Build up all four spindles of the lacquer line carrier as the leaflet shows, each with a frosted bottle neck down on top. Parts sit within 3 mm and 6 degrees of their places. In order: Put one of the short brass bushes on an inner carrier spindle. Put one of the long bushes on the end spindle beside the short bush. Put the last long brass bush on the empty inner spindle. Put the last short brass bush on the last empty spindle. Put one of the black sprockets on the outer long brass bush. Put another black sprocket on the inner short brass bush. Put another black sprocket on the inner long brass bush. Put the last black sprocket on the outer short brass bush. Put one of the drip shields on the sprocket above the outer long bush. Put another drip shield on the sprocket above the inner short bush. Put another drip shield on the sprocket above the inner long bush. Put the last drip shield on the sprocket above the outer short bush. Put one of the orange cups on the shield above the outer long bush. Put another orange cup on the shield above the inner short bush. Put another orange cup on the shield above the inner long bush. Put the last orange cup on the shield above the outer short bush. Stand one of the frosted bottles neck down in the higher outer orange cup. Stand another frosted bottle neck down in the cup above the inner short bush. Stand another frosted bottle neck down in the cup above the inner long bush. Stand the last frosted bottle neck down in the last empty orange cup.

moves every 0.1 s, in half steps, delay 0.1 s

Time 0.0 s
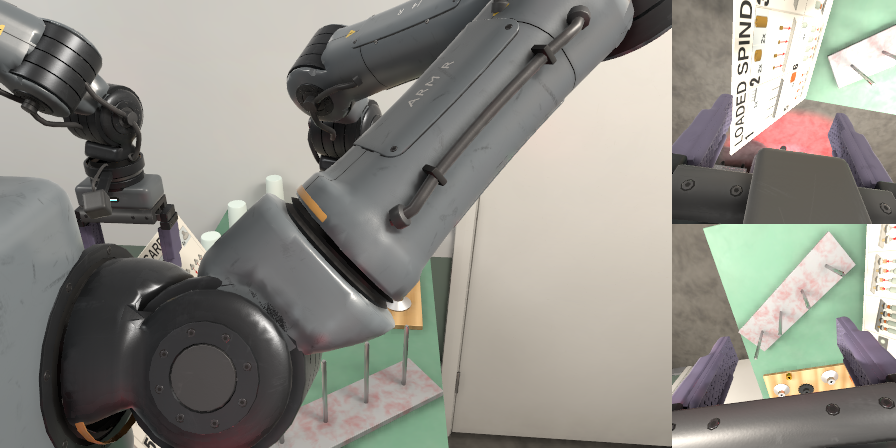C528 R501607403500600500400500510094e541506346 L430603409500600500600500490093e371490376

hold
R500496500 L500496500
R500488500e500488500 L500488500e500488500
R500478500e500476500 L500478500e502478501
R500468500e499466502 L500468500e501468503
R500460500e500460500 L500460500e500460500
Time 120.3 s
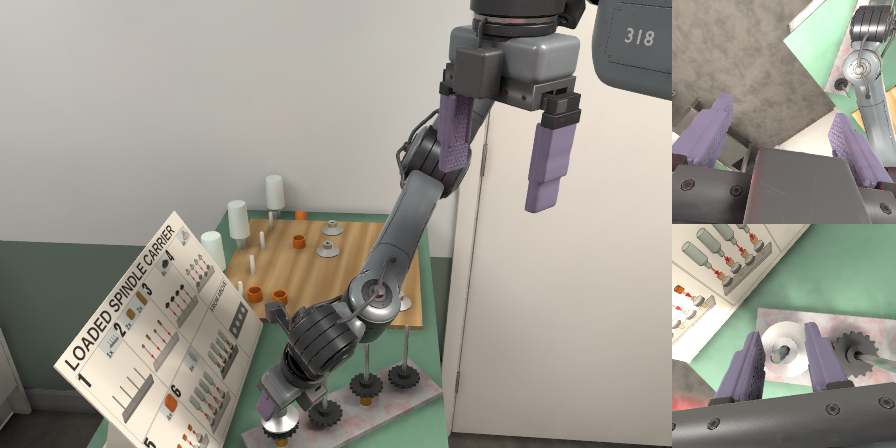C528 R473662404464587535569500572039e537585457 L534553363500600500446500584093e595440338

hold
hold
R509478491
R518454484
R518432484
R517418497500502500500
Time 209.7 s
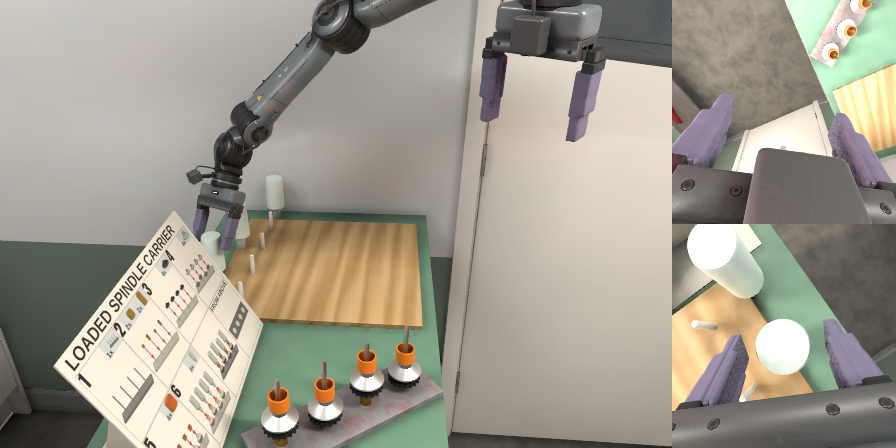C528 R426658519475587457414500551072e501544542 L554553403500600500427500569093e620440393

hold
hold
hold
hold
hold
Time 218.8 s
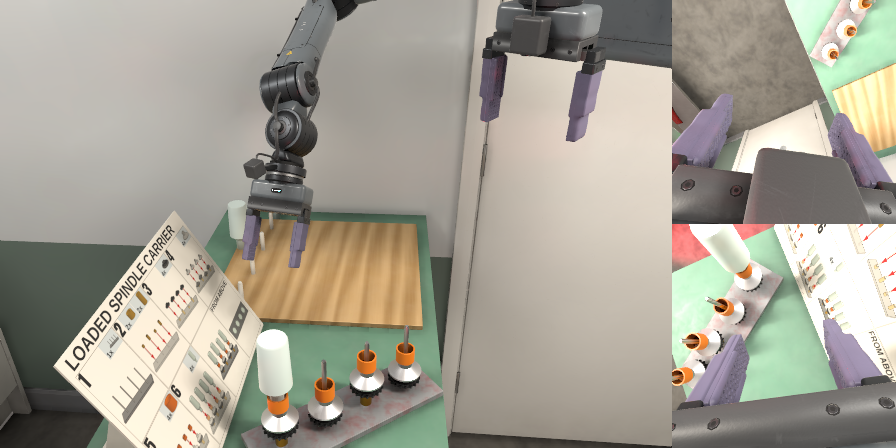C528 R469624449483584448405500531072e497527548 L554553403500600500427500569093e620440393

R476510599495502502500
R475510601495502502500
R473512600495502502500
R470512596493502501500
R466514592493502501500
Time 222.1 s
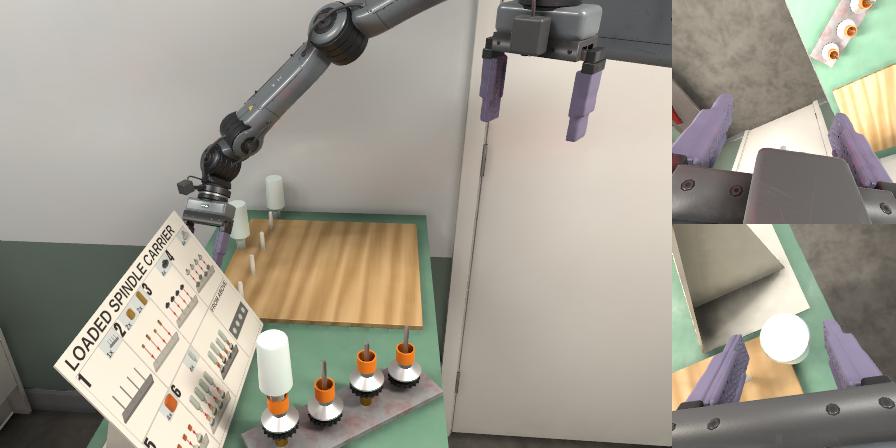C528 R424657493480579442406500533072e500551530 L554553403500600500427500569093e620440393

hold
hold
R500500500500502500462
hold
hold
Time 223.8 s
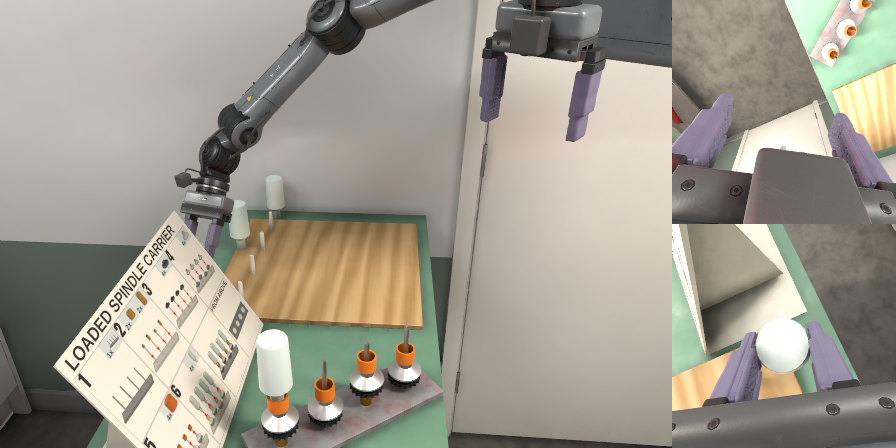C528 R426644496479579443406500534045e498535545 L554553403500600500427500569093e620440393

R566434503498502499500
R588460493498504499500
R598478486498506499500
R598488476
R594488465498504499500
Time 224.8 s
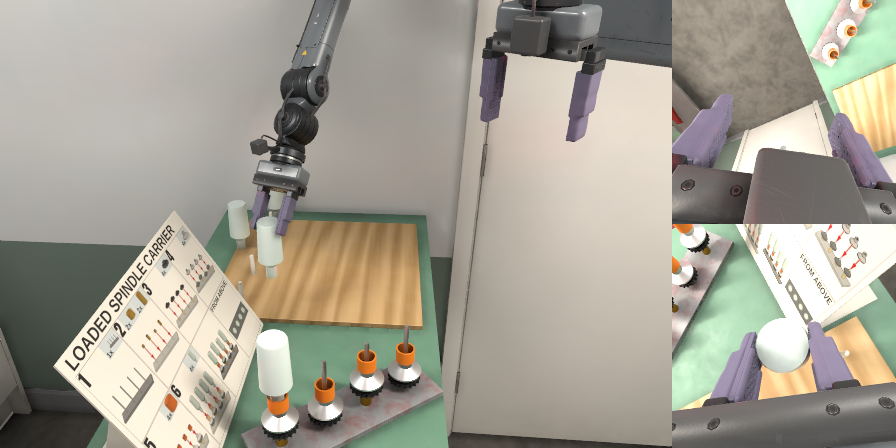C528 R466629478473579445410500543045e504517562 L554553403500600500427500569093e620440393

R536480404498506499500
R535480406500506500500
R535478406500506500500
R532478407e476532450
R533478405500504500500
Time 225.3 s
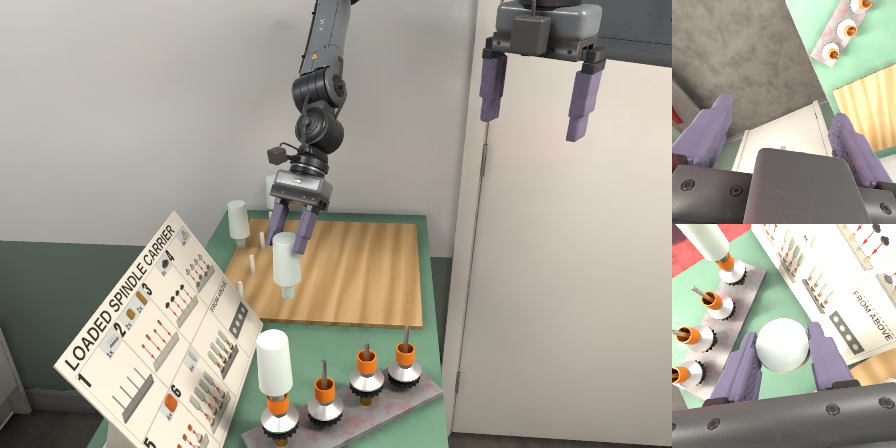C528 R476624452470579446412500548045e499526552 L554553403500600500427500569093e620440393

R533478405500506500500
R537482407500506500500
R533480405500506500500
R532480407500506500500
R533480412500506500500
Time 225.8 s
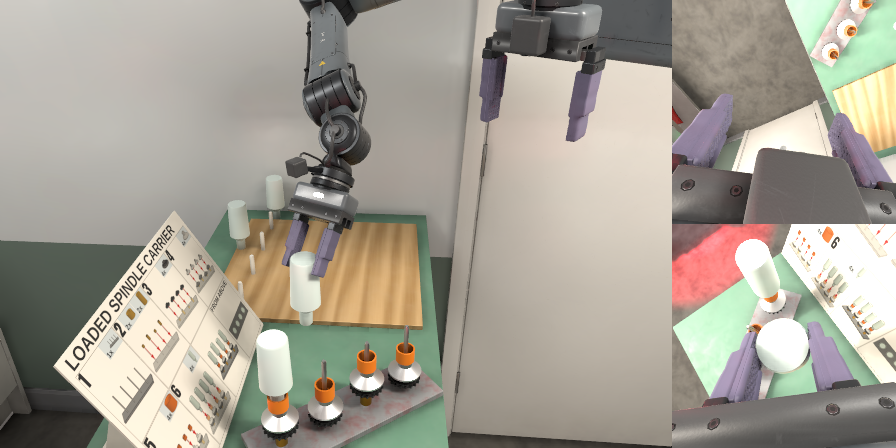C528 R486618426468579448415500553045e494537532 L554553403500600500427500569093e620440393

R530490423500506500500
R519508447
R510524472
R504520491
hold
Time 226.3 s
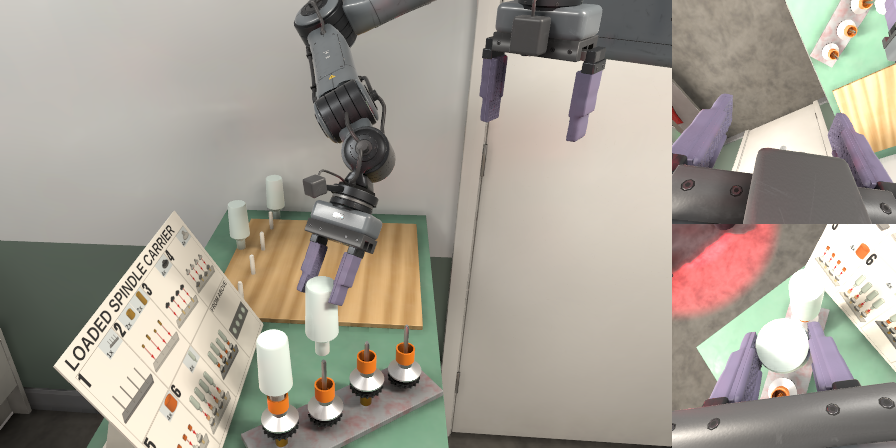C528 R491619411466579449417500555045e494544520 L554553403500600500427500569093e620440393

R499500502
hold
R500500500
R500504500
R500508500
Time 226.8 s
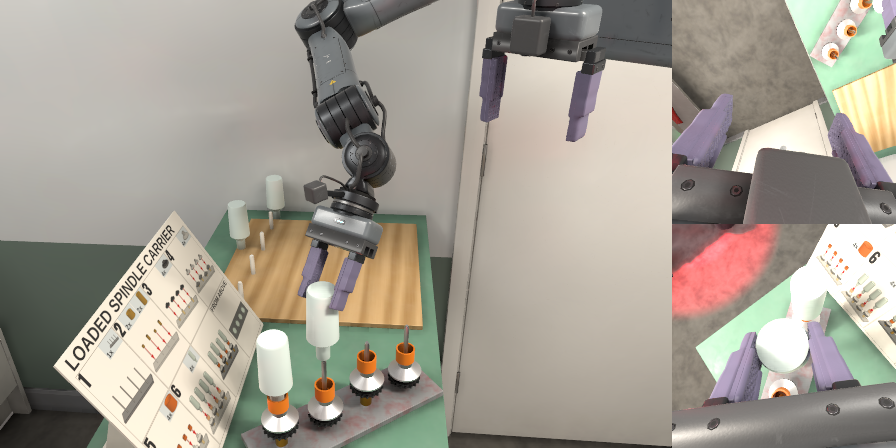C528 R491621411466579449417500555045e494544520 L554553403500600500427500569093e620440393

R498510499
R498510499
R500510500
R501510498
R501510498
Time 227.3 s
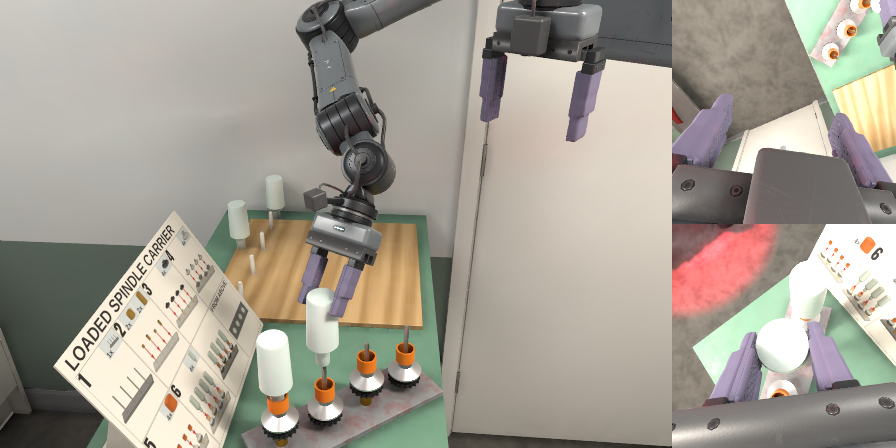C528 R491624411466579449417500555045e494545519 L554553403500600500427500569093e620440393

R500512500
R499512502
R500510500
R502510501
R502510501e498498495
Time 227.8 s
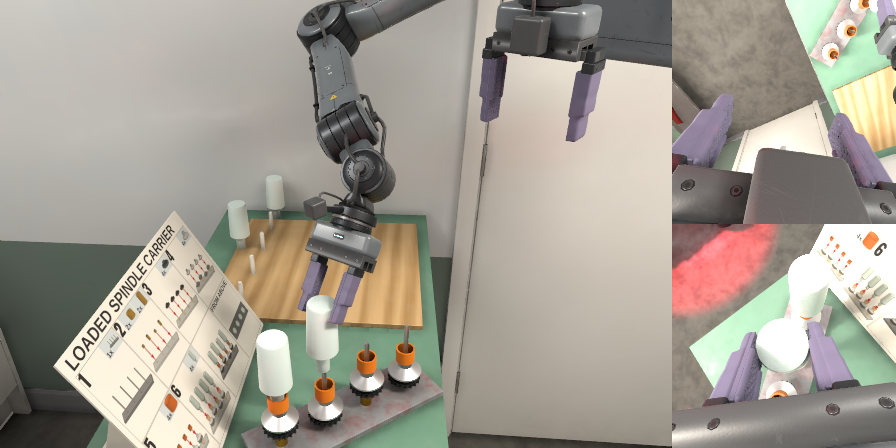C528 R491626411466579449417500555045e495546519 L554553403500600500427500569093e620440393

R500510500
R498510499
R500512500
R500510500
R500510500
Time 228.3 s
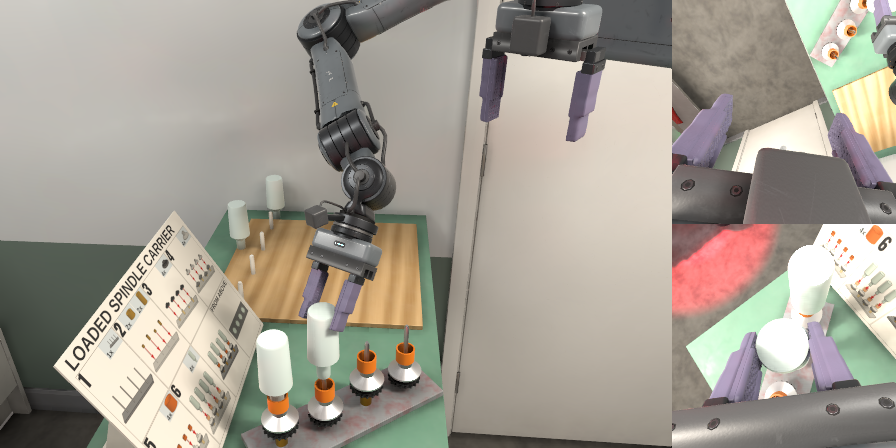C528 R491630411466579449417500555045e495547518 L554553403500600500427500569093e620440393

R499512502
R500512500
R500510500
R500510500
R500510500
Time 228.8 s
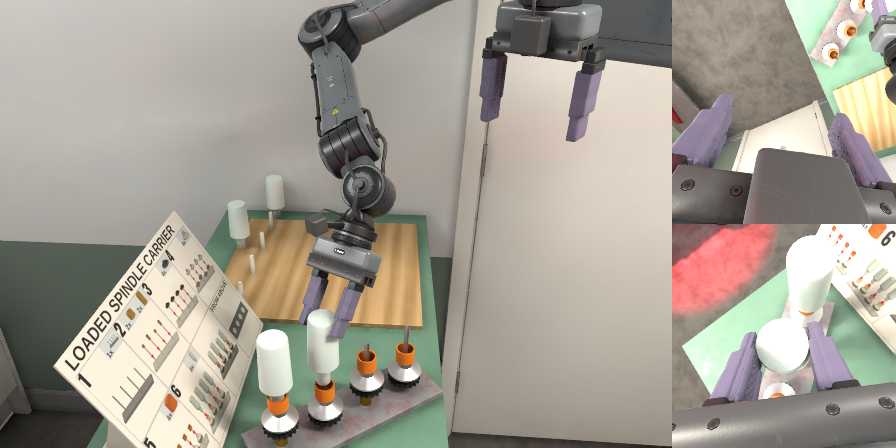C528 R491633411466579449417500555045e495548517 L554553403500600500427500569093e620440393

R501510498
R500510500
R500510500
R500510500
R500510500
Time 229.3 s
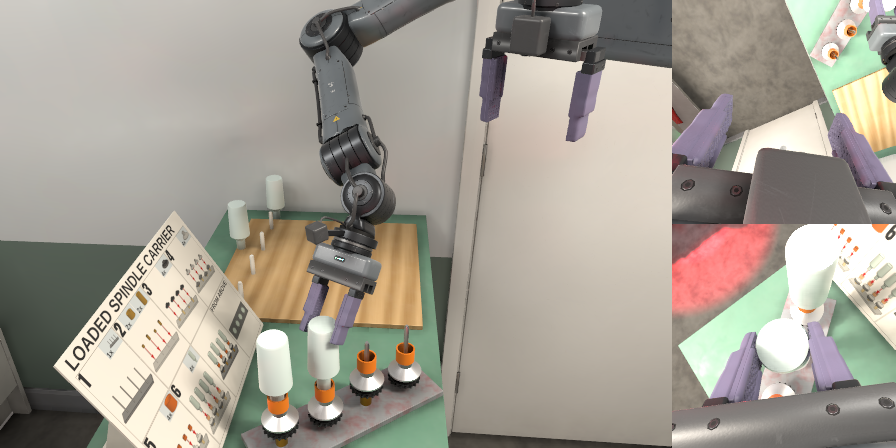C528 R491636411466579449417500555045e496549517 L554553403500600500427500569093e620440393

R499510502
R499512502
R500508500
R500504500
R500500500
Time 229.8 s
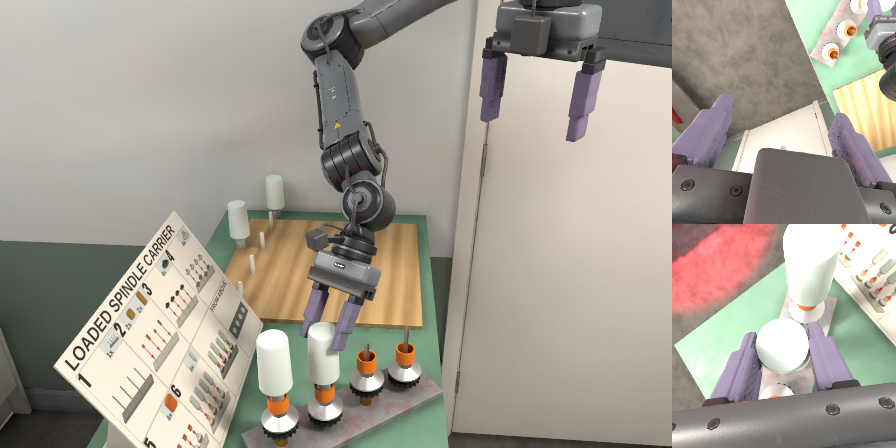C528 R491638411466579449417500555045e497550516 L554553403500600500427500569093e620440393

hold
hold
R500500500500500500518
hold
hold
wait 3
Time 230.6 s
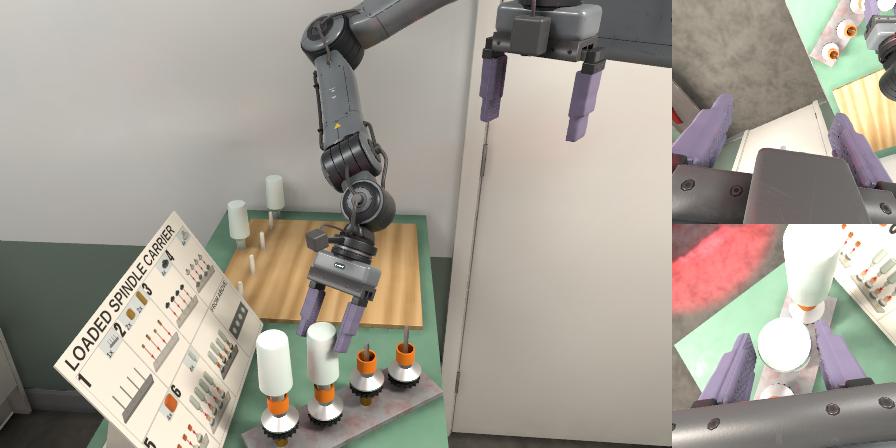C528 R491638411466579449417500555063e497550516 L554553403500600500427500569093e620440393

hold
hold
R508480512
R515460524
R515448526
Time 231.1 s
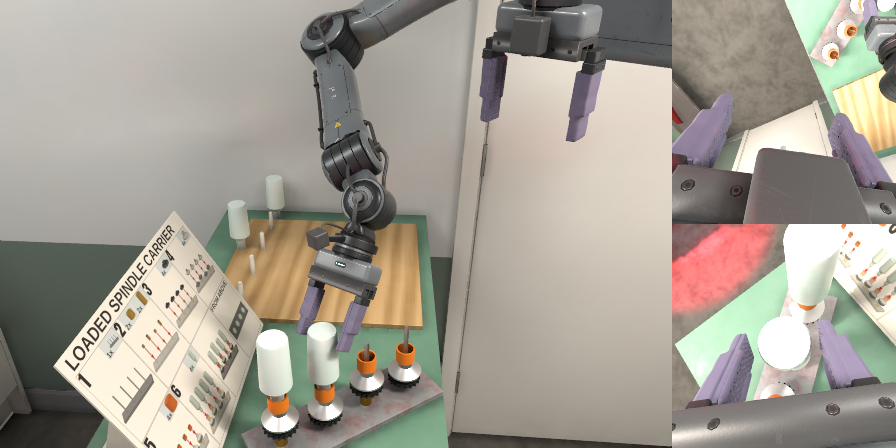C528 R492635413466579449417500555063e496548520 L554553403500600500427500569093e620440393

R514444524
R501454527501506498500
R487474540501512498500
R475492561501520498500
R465504585501528498500
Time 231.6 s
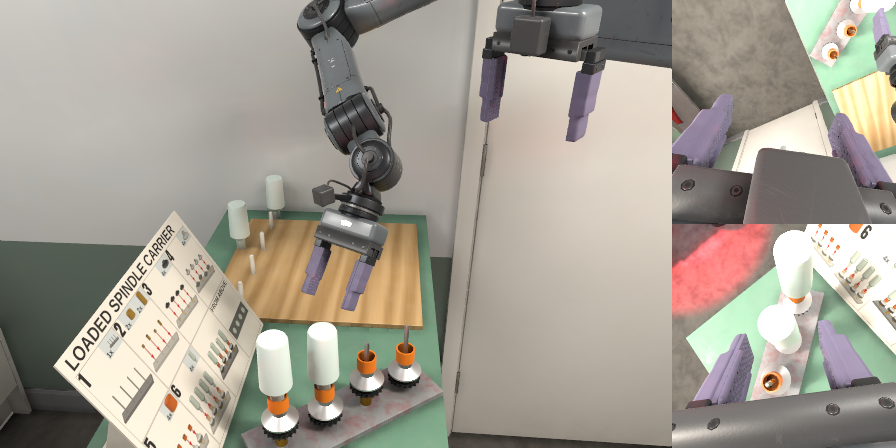C528 R492624424462579452422500563063e495542529 L554553403500600500427500569093e620440393

R461510599502532496500
R459510602500532496503
R459510602501532498500
R459510602501532498500
R460508600502534496500
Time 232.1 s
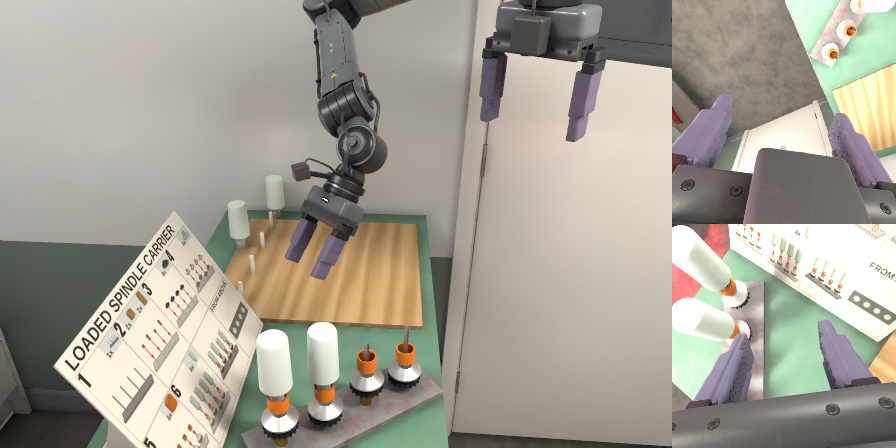C528 R482627449453581464442502581064e498534546 L554553403500600500427500569093e620440393

R461508603502534496500
R462510601502532496500
R461510603502532496500
R461510603502534496500
R461510603501534498503
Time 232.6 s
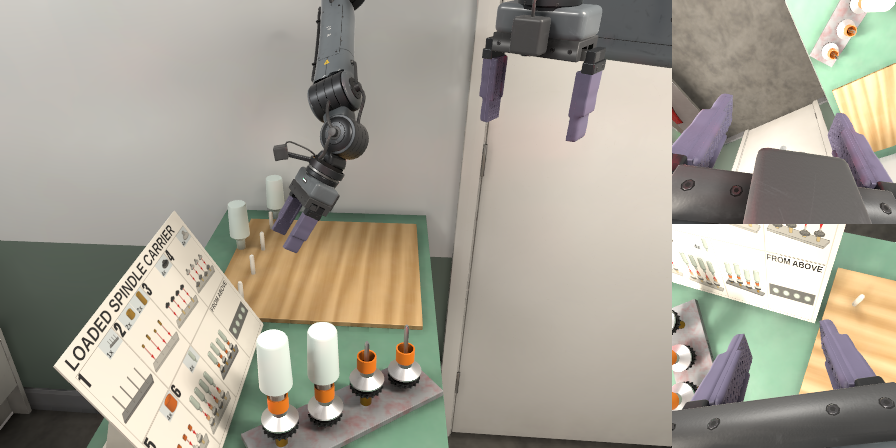C528 R469629481447583483474503596066e502524557 L554553403500600500427500569093e620440393

R462510601501532498500
R463510604502532496500
R463510604502532496500
R464508602502532496500
R464508602502534496500
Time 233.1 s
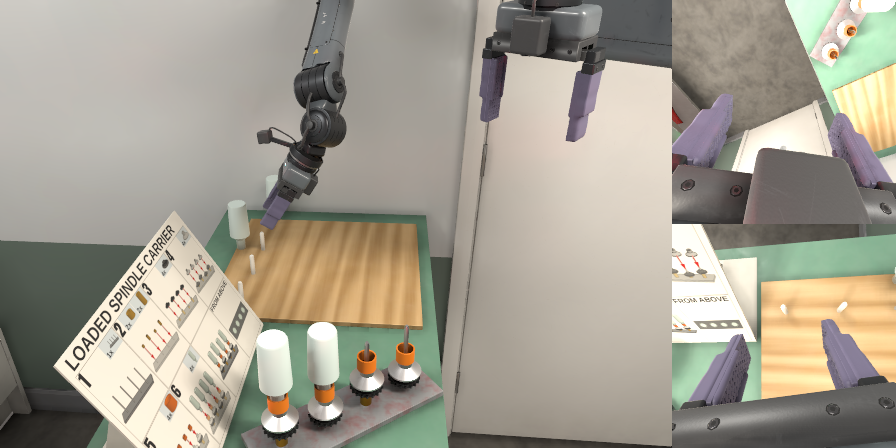C528 R460632506446584499501502600069e505516562 L554553403500600500427500569093e620440393

R464508602502534496500
R463510604502532496500
R464510602502532496503
R465508598502532496500
R468506591501530498500
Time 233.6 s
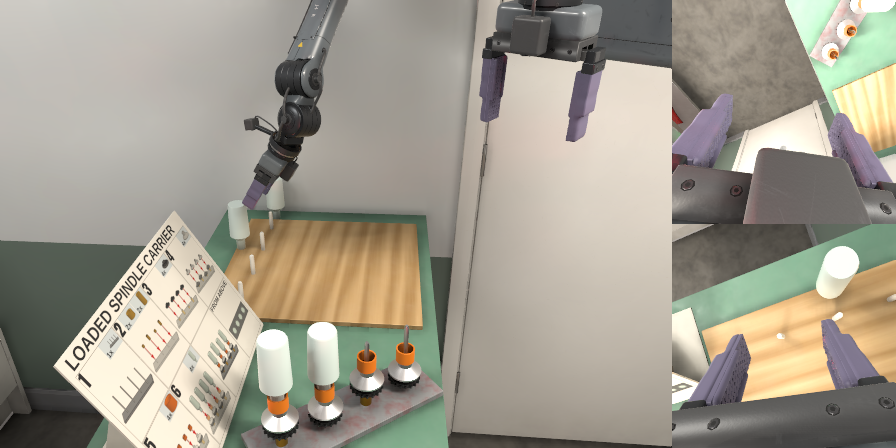C528 R449635537452586517535501594069e506513564 L554553403500600500427500569093e620440393

R477506573501524498500
R484506552501516498500
R491504525501508498500
hold
R501500498500500500500
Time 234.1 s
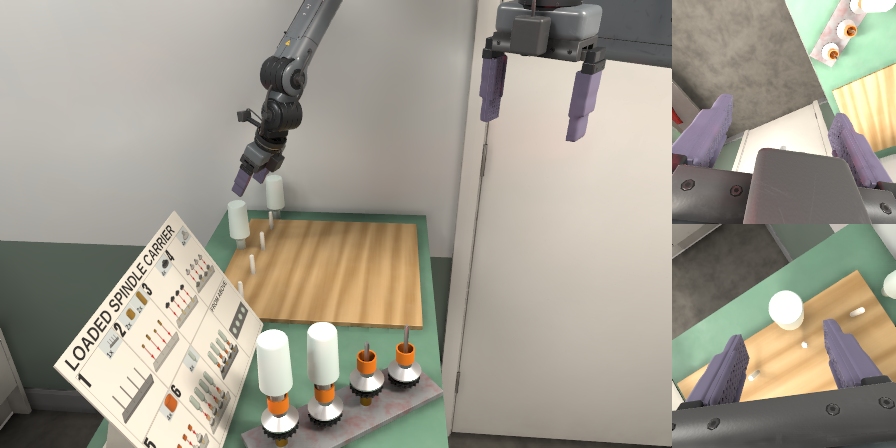C528 R445636549456587524547500588072e506513564 L554553403500600500427500569093e620440393

R500500500
hold
R499504502
R490520507
R483536514
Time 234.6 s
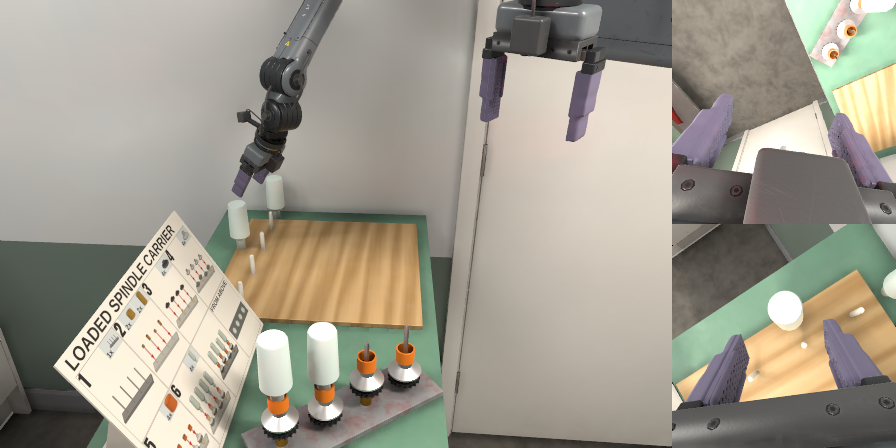C528 R443639550456587524547500588072e506514564 L554553403500600500427500569093e620440393

R477546516
R473550516
R474552515e488544473
R476550514
R478540510
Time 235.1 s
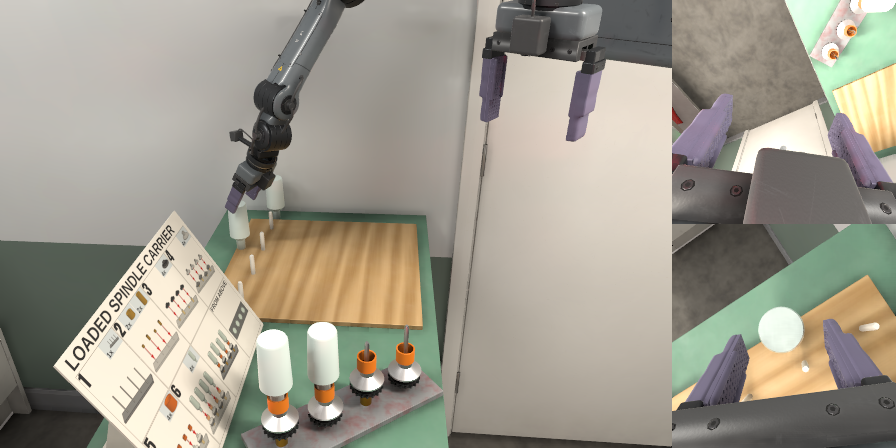C528 R437651554456587524547500588072e503526557 L554553403500600500427500569093e620440393

R485530509
R491514505
R497504501
hold
R501500498500500500462
hold
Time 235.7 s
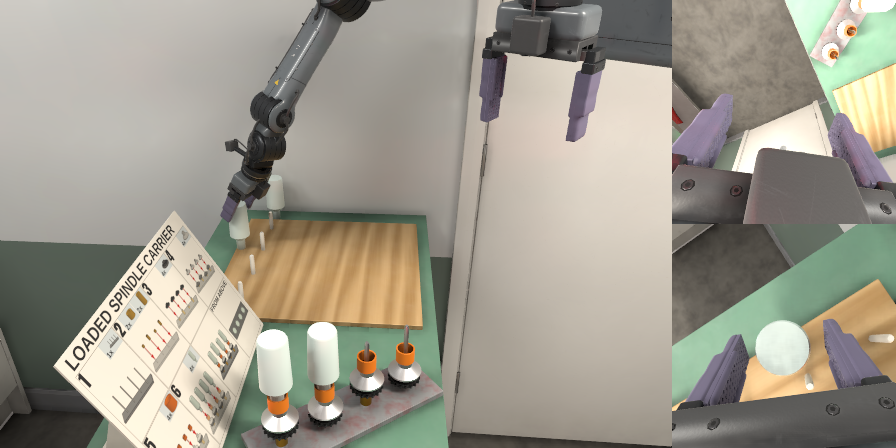C528 R435656555456587524547500588072e502531555 L554553403500600500427500569093e620440393

R500500500
hold
hold
hold
hold
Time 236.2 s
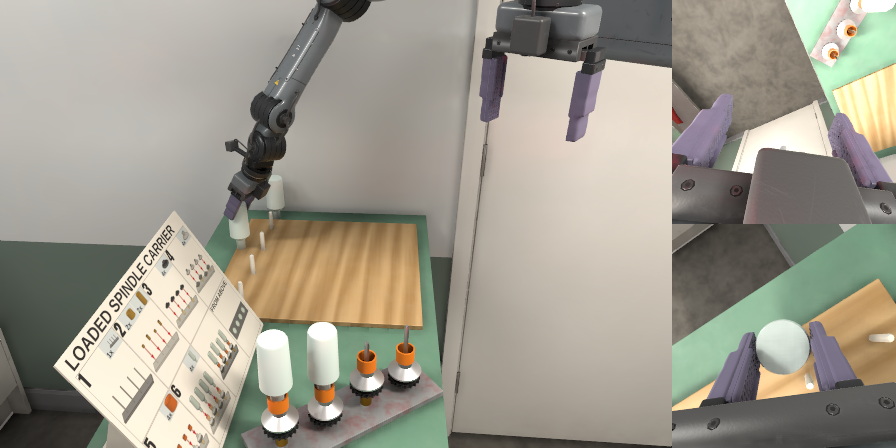C528 R435656555456587524547500588046e502531555 L554553403500600500427500569093e620440393

hold
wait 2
R501476498
R502450495
R508436482500496500500
R520438461500492500500
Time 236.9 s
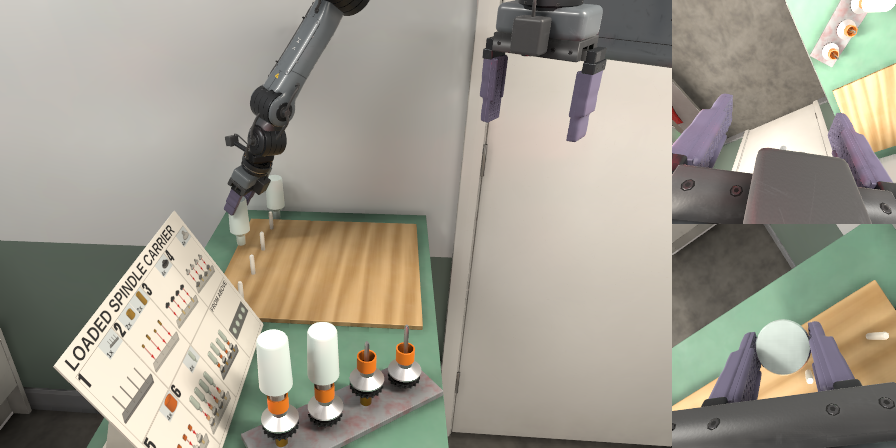C528 R436647553456587523546500589046e503523559 L554553403500600500427500569093e620440393

R532454438500484500500
R540472424500476500500
R545482413500476500500
R547480409500480500500
R545482413498482499500
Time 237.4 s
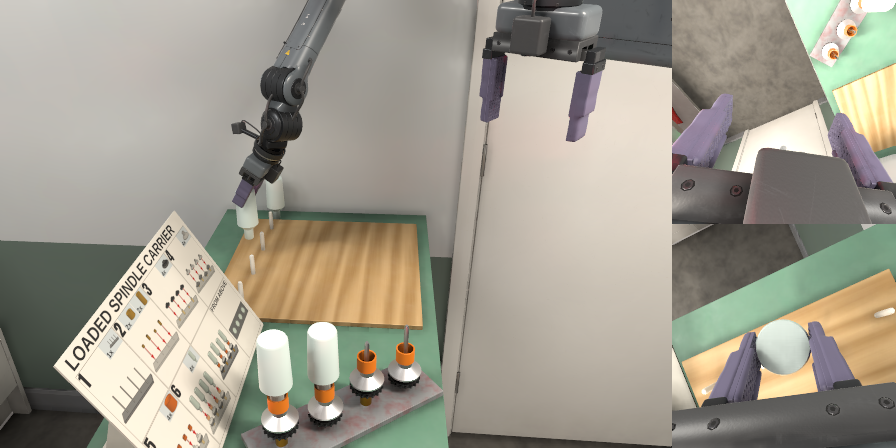C528 R447638532452587515529500596046e505516562 L554553403500600500427500569093e620440393

R542484420498480499500
R535488430500474500500
R533488436500470500500
R539486427500470500500
R546484415500472500500
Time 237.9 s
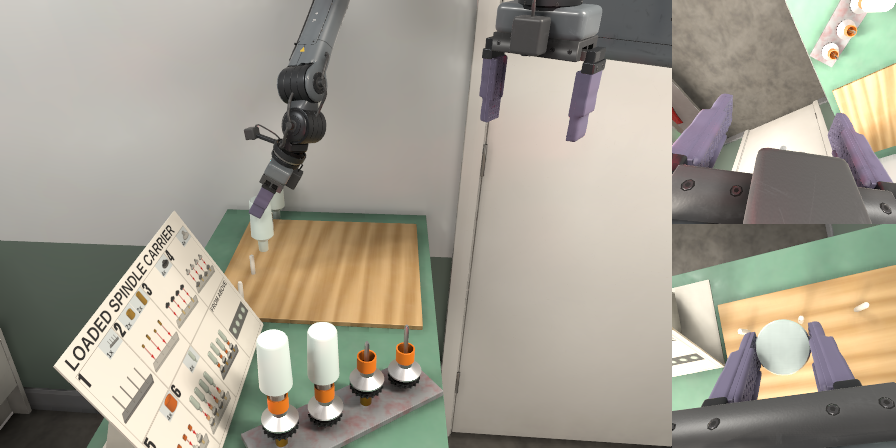C528 R458634512450587503505500600046e504516562 L554553403500600500427500569093e620440393

R551484404500472500500
R551482404500472500500
R551482404498472499500
R551482404498472499500
R551480404500472500500
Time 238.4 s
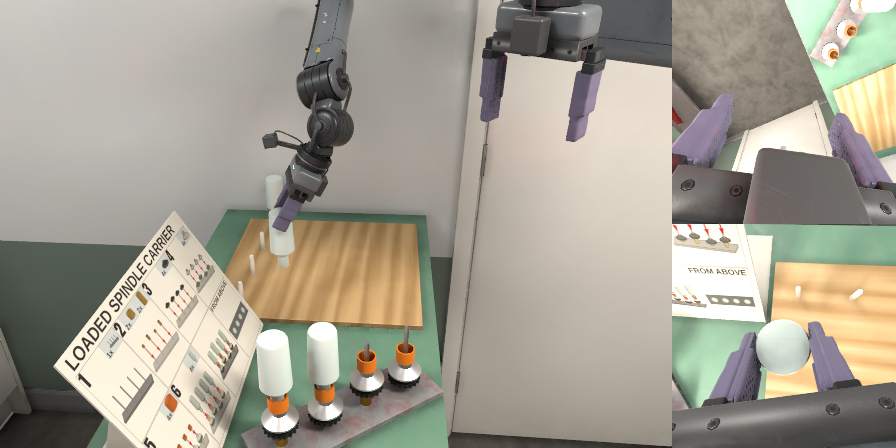C528 R471630488451587490481500598046e502522557 L554553403500600500427500569093e620440393

R553480405500472500500e480526461
R553482405500472500500e478528455
R551480404500472500500
R553482405500472500500
R551482404500472500500
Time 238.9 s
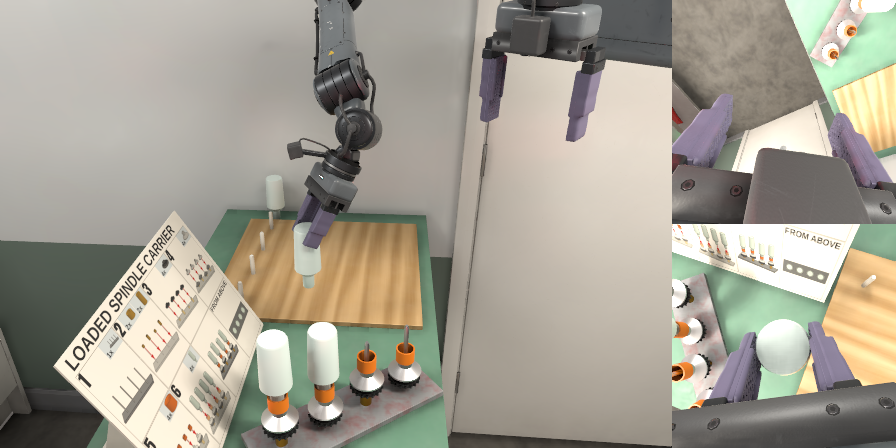C528 R486624462455587478455500589046e497531545 L554553403500600500427500569093e620440393

R553482405500472500500
R553482405500474500500
R552482407498474499500
R551482409500474500500
R546484422500476500500
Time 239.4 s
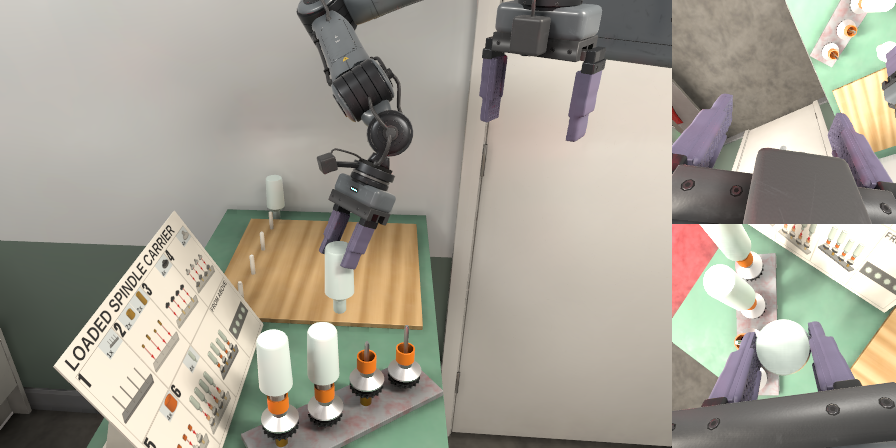C528 R500620436463587467433500575046e494541525 L554553403500600500427500569093e620440393

R538490434500480500500
R527506453500484500500
R519516467500490500500
R510514487
R504504495498498499500
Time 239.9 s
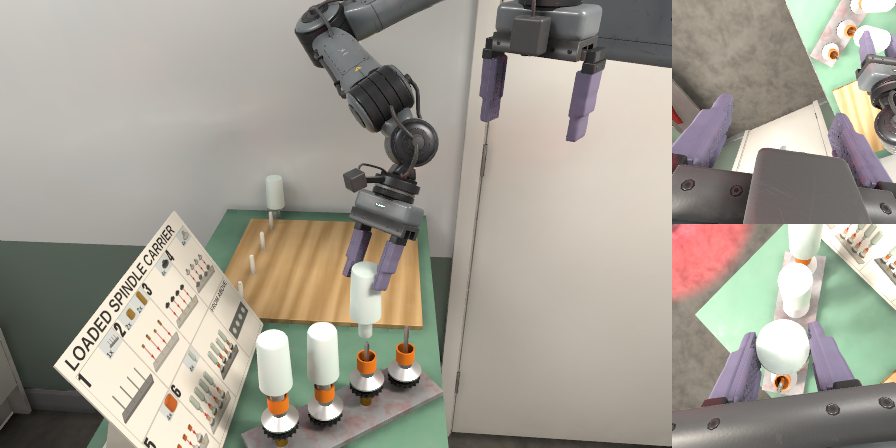C528 R508620422468587462423500564046e494546515 L554553403500600500427500569093e620440393

hold
hold
hold
R497504501
R497508501
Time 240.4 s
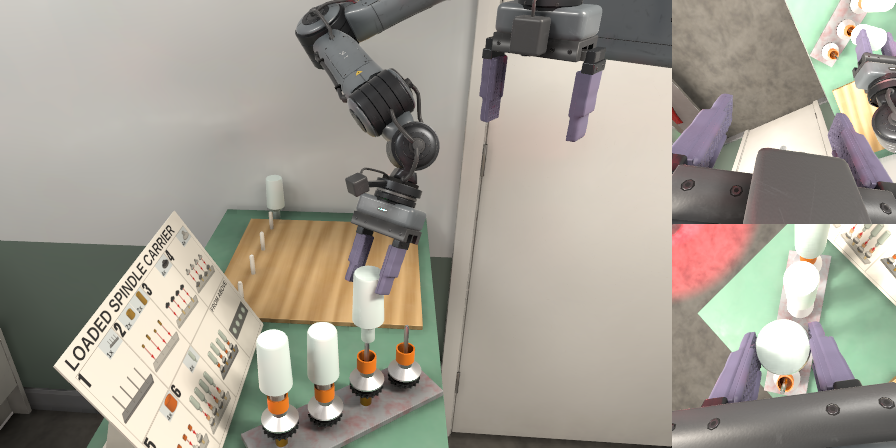C528 R508621422468587461423500563046e494546516 L554553403500600500427500569093e620440393

R498510499
R498510499
R500510500
R500510500
R500510500
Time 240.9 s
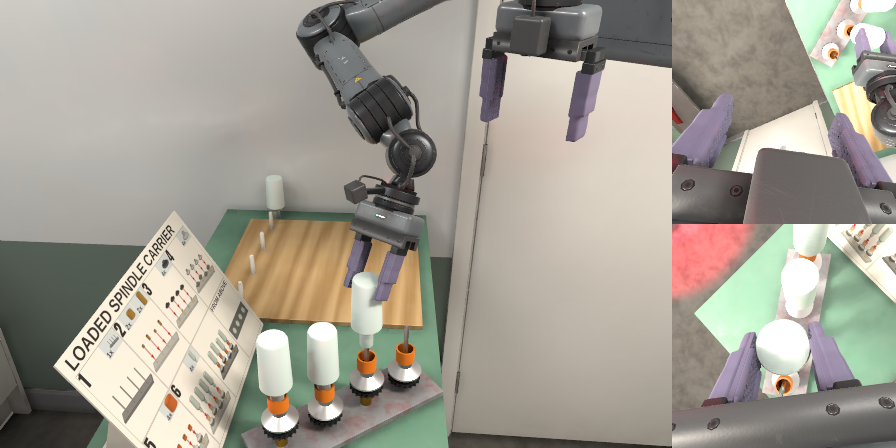C528 R508624422468587461423500564046e495547517 L554553403500600500427500569093e620440393

R500510500e500498496
R500512500
R500510500
R500510500
R500510500
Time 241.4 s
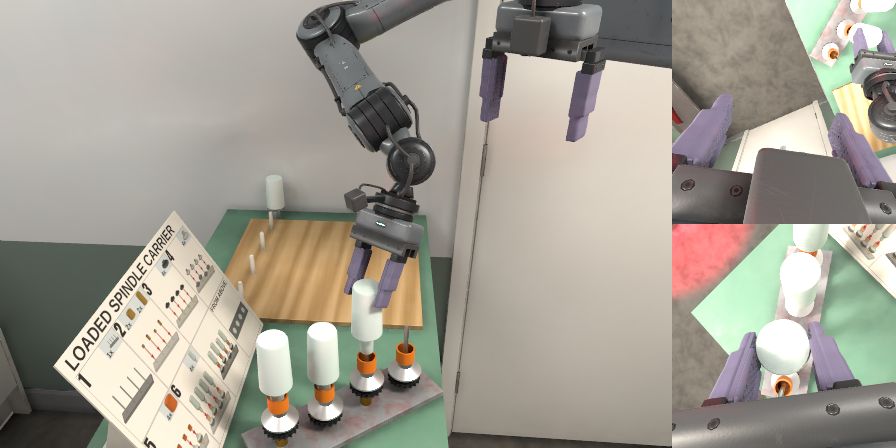C528 R508627422468587461423500564046e495547516 L554553403500600500427500569093e620440393

R500510500
R500510500
R500512500
R500512500
R500510500
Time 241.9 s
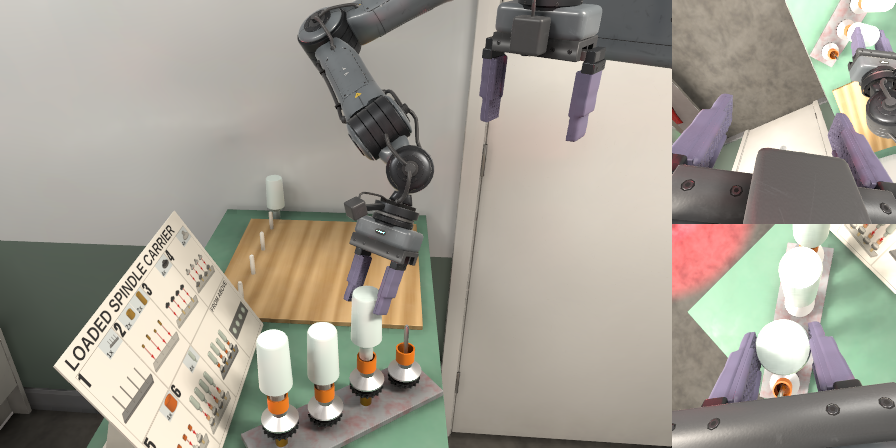C528 R508630422468587461423500564046e495548516 L554553403500600500427500569093e620440393

R500510500
R500510500
R499510502
R499510502
R500508500
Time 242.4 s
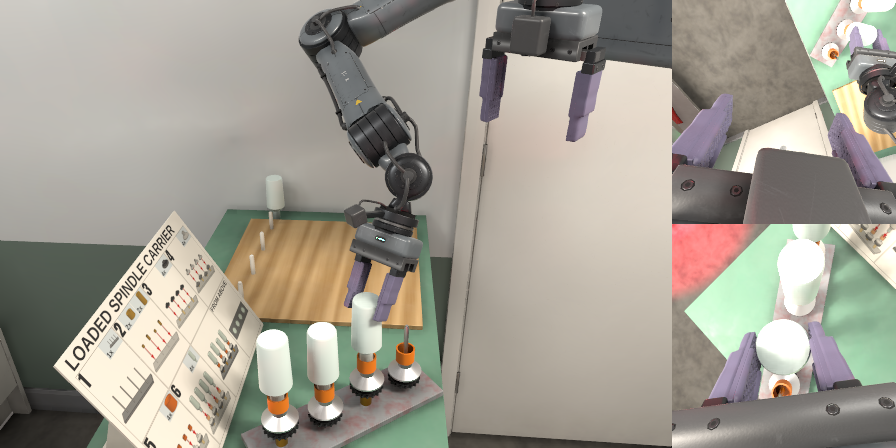C528 R508633422468587461423500563046e496549517 L554553403500600500427500569093e620440393

hold
R500500500
hold
hold
R500500500500500500517
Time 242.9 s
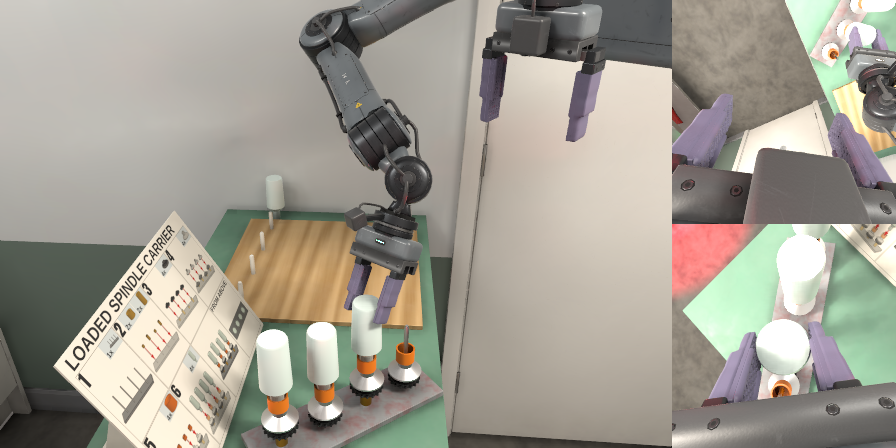C528 R508634422468587461423500563046e496549517 L554553403500600500427500569093e620440393

hold
hold
hold
hold
hold
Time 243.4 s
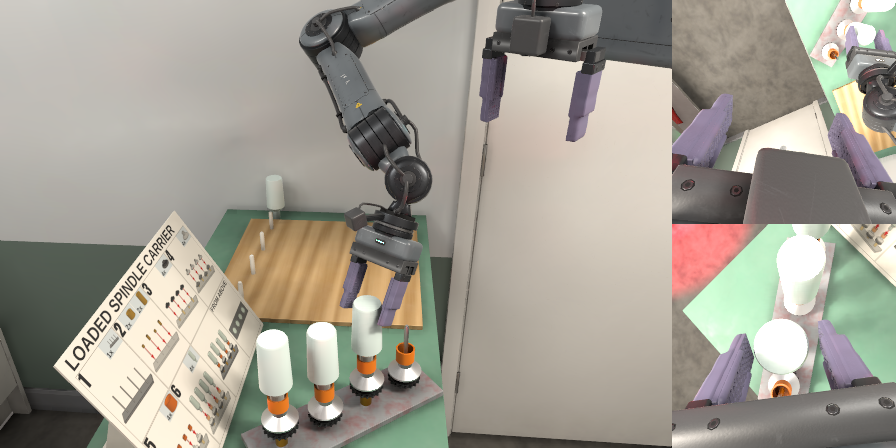C528 R508634422468587461423500563063e496549517 L554553403500600500427500569093e620440393

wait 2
R507478510
R514456517
R515444520
R512442516500502500500
R500454524502506501500
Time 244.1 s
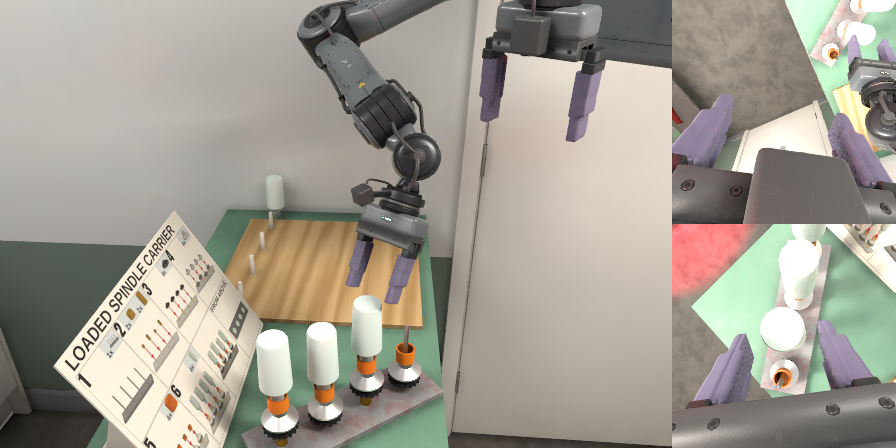C528 R511623426468586461423500564063e495546519 L554553403500600500427500569093e620440393

R491474535502512501500
R479494558502524501500
R469508580501532503500
R467512590501534503500
R466514592501536503503
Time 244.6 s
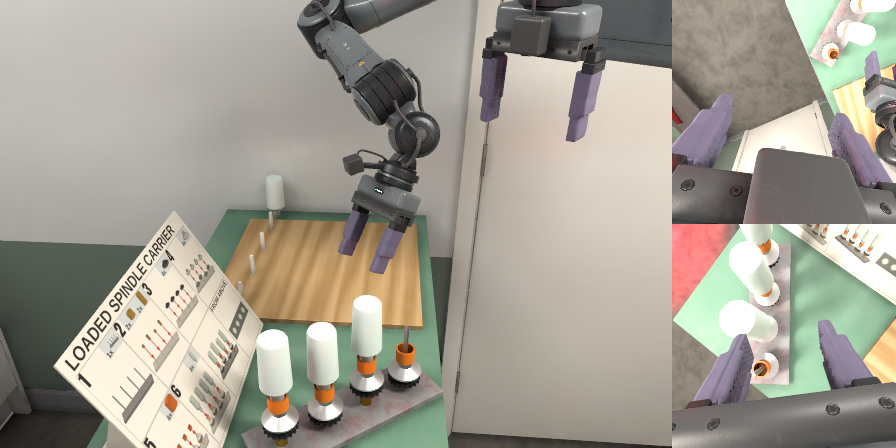C528 R505621443459586470440499580063e495542530 L554553403500600500427500569093e620440393

R466512592501536503500
R465514594501536503500
R465514594501536503500
R467514595503536503500
R467512595503536503500
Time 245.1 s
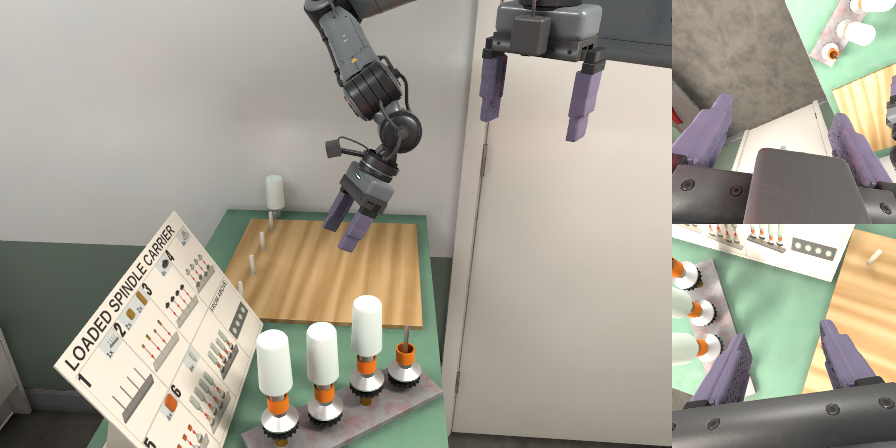C528 R495624469449585487470497595066e498536544 L554553403500600500427500569093e620440393

R468512593501536503500
R467514595501538503500
R467514595501536503500
R469512595501536503500
R469512595501536503500
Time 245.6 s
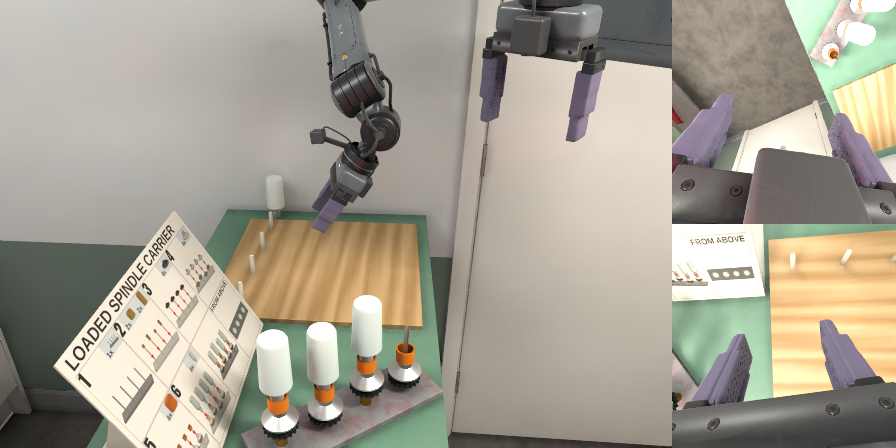C528 R486628495446584506505496600066e501528554 L554553403500600500427500569093e620440393

R470512592501536503500
R469514594501536503503
R469514594501536503500
R470512596501536503500
R471510594501536503500
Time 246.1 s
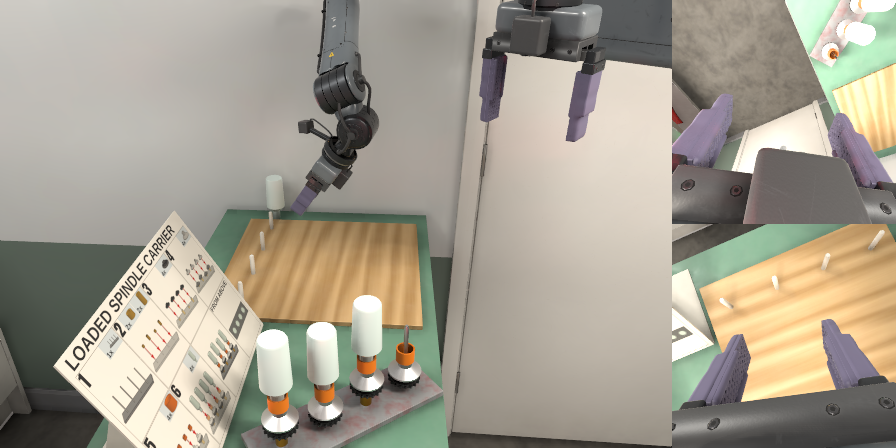C528 R477631524450582527542496591069e504520561 L554553403500600500427500569093e620440393

R471512594501536503500
R471512590501536503500
R472512593501536503500
R472512593501536503500
R472512593501536503500
